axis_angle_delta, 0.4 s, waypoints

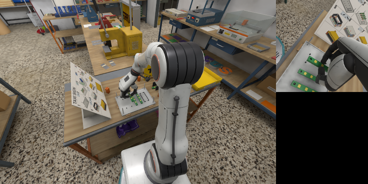R 524 42 83, 1 -14 -99, -8 99 -14, 2, tips 25 51 154, 26 83 156, 9 64 89, -14 61 79, -31 59 72. Base. Head -17 48. Camera 17 134 712, 63 -19 -75, -29 -96 0

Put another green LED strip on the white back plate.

position: 0.0 1.0 -5.1; rotation: 0.58 0.02 0.82 0.8; gripper: 0.0; thumb: 0.1 0.5 -0.2; index: 0.1 -0.5 -0.2; middle: 0.0 0.0 0.0; ring: 0.0 0.0 0.0; little: 0.1 0.0 0.0
base: 0.0 0.0 0.0
